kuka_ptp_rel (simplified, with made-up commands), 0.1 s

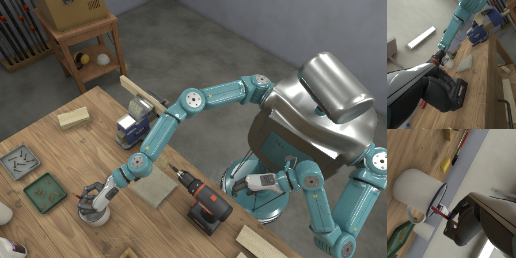R joints 111 30 -117 47 26 -28 14, 841 -415 126, 57 -76 -31, 81 59 4, 0, tips 17 36 106, 19 54 108, 6 45 65. L joints 74 12 -48 128 40 -96 33, 459 -39 124, 25 -17 -95, -64 71 -29, 36, tips 15 -21 124, 21 -72 126, 4 -72 125. Torso joints 200. Camera 819 -32 886, -47 -32 -82, -66 75 8

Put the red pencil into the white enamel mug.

R: GRIP(0.3)
R: SET_thumb({thumb_x -0.2, thumb_y -1.2, thumb_z 0.2})
R: SET_index({index_x 0.0, index_y 1.1, index_z 0.2})
